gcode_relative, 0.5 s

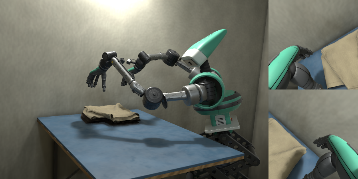R 566 18 1001, 5 -4 -100, 82 -57 7, 96, tips 15 -12 123, 21 106 124, 4 106 125, -13 107 121, -28 104 102. L 690 218 1008, 7 -1 -100, -79 60 -6, 96, tips 15 12 123, 21 -106 124, 4 -106 126, -13 -107 122, -28 -104 102. Base. Camera 80 1794 1270, 24 -96 -15, -97 -25 5

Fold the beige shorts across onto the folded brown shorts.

T1 G91 G1 X-26.2 Y22.1 Z15.1 A0.6 B0.8 C0.0 S95.8
T2 G91 G1 X-33.0 Y43.0 Z15.1 A0.6 B0.8 C0.0 S96.0
